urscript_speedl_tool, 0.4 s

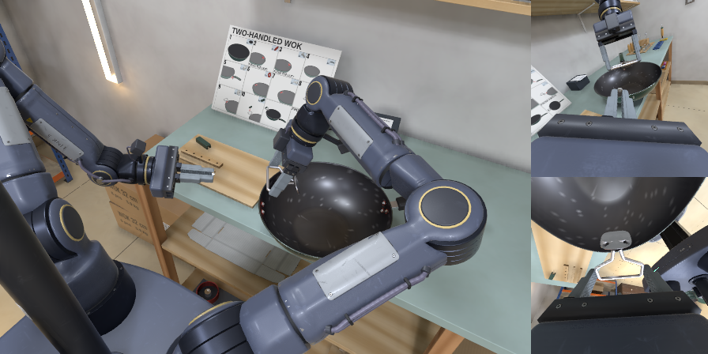R 23 555 615, -44 90 0, -1 -1 -100, 84. L -129 567 632, 99 14 3, -2 37 -93, 7. Base. Camera 746, 0 67 74, 100 0 0

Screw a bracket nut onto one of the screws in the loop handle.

speedl(in_tool([-0.064, -0.005, 0.030, 0.00, 0.00, 0.00]), a=5) # right
rq_move(73) # right
speedl(in_tool([-0.002, 0.048, 0.039, 0.01, 0.28, -0.79]), a=5) # left
rq_move(244) # left
set_base([0.000, 0.000, 0.000])
